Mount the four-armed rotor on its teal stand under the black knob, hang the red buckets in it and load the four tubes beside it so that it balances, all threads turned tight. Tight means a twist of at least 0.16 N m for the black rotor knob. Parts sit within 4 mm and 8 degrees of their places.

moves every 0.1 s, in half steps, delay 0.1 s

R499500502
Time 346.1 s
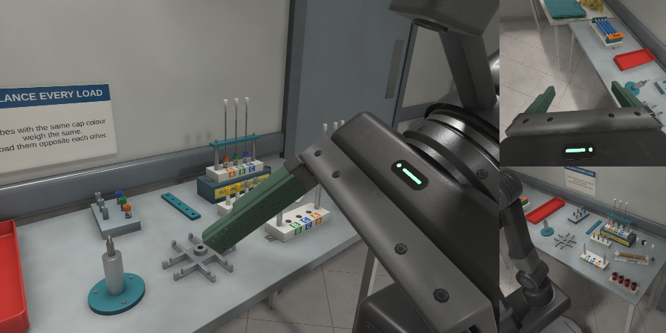C521 R498536281423563492470475592110e587442341

R497502510496504499500
R492504523491510495500
R485508537486518492500
R481512551482524491500
R480514557478528490500
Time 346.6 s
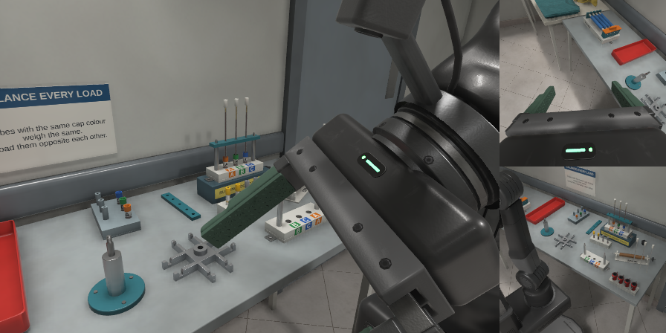C521 R496538287425566495479484596110e587442341

R479514559478530490500
R480516557479530488500
R482516557479530488500
R484516558478530490500
R486516558480530490500
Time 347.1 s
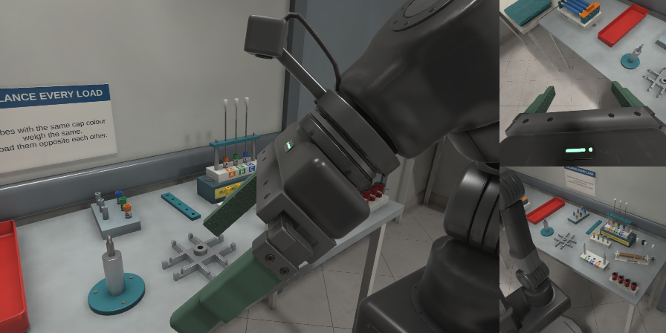C521 R490542302432573500505505600110e587442342

R486516558480530488500
R486516556480530488495
R489516555480530490500
R490516556480530490492
R490516556480530488500
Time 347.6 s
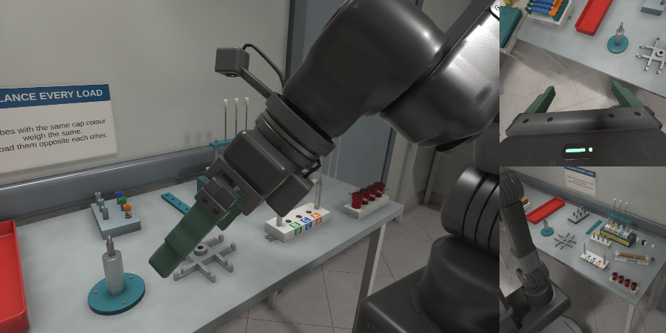C521 R486547318441581503537524590110e586442342

R491516554480530488489
R493516552480532490500
R495516553480532490500
R493516552480532488500
R493516552482532489492
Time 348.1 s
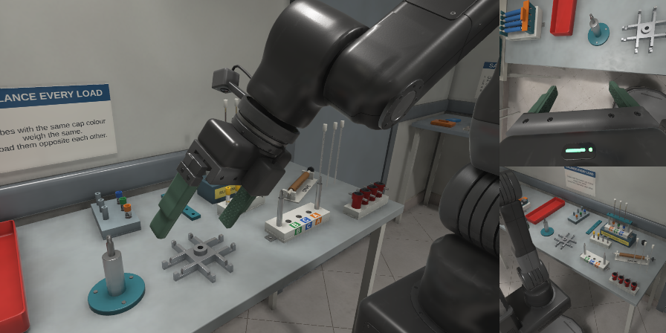C521 R485552331450586502561533572099e584442341

R495516553482530491500
R496516551482530491497
R496514551482532489500
R496516551482532489497
R497516549482532491500
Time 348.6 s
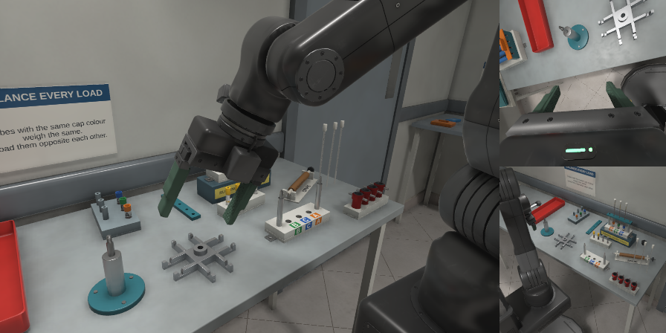C521 R483557346460592500583537541086e576442341

R497516549482532491497
R499516548482532491500
R499514548482532491497
R497514547482532489500
R497514547482534489496
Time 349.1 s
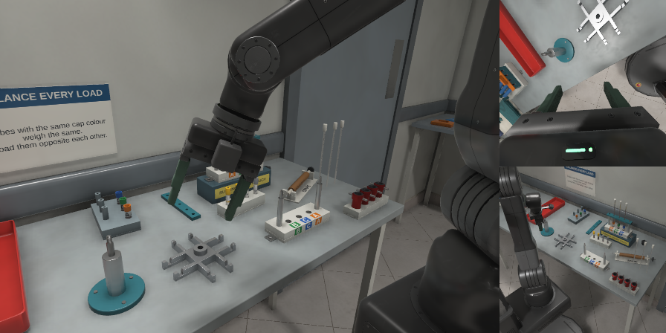C521 R482561358468594494594533508080e568444344

R497516547484534491500
R497514547484532491497
R498514545484532491500
R496512545484532491500
R495512546484534491500
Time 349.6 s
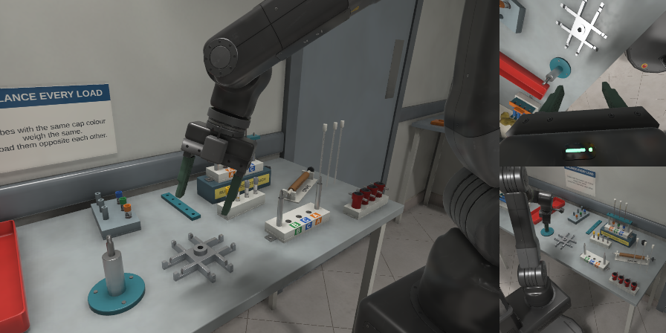C521 R481565370473596488594523474073e559446349

R495512546484534491500
R495512546483534493500
R495512546483534493500
R495514546486534492500
R495520546486532492500
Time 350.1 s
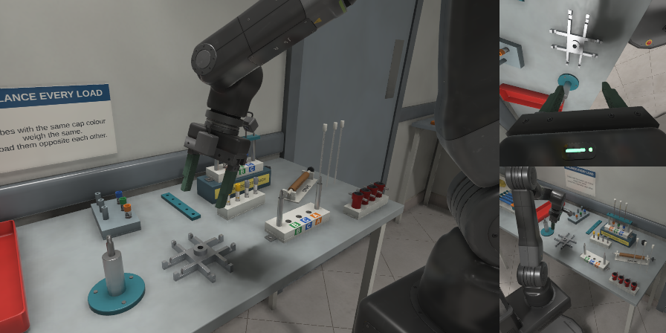C521 R479569383476595482581510443073e551449357

R496538543487528494500
R496558536489524495500
R498566522493518496500
R501562513497510497500
R503548503
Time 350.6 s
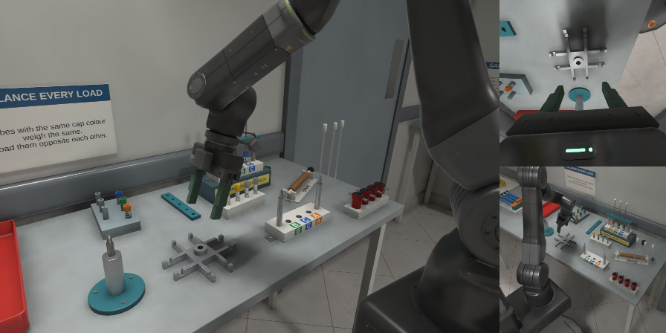C521 R477582391476595478569500428073e541455365

R502532501
R502516499
hold
hold
hold
hold
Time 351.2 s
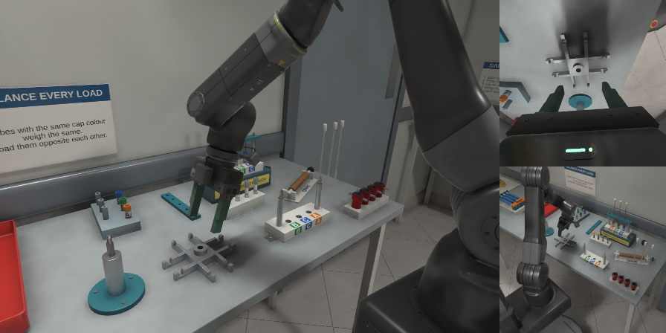C521 R478588391477595478569500427073e536458367

hold
R502496499
hold
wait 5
R499522502
R497546503
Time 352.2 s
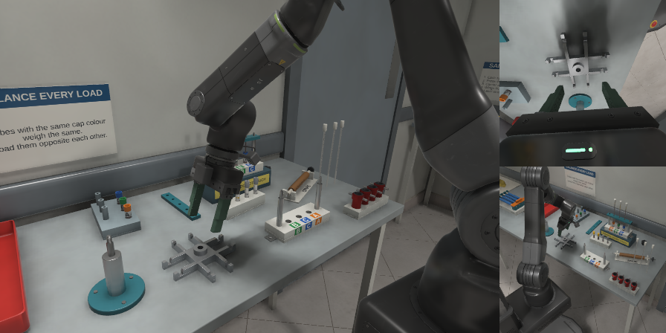C521 R477588391476595478569500427073e536458367

R493564504
R493572504
R495566503
R498552501
R500536500499500502500
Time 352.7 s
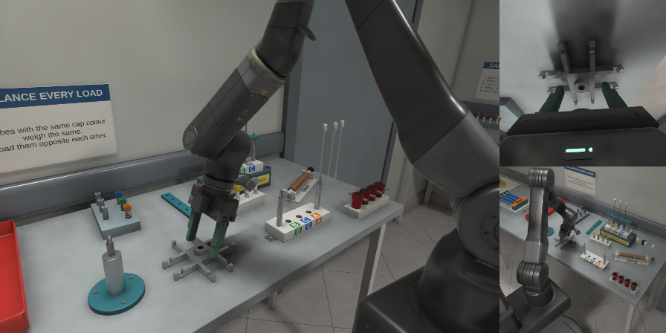C521 R475606392477595478569500427073e524468373

R502524501
R502510501
hold
hold
R502498499500500500460
R502498499500500500460
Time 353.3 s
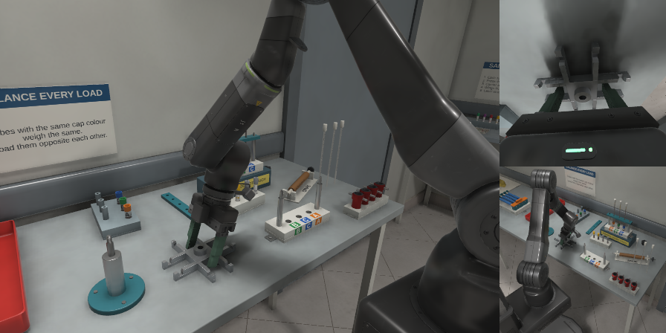C521 R475610392476594477569500428073e521472375

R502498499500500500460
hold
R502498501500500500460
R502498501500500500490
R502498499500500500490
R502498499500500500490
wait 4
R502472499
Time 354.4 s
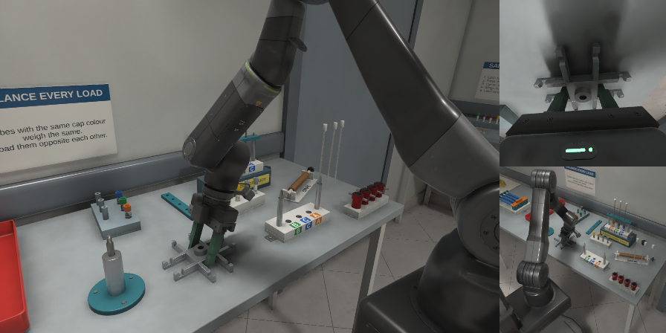C521 R475610392476594477569500428054e521472375

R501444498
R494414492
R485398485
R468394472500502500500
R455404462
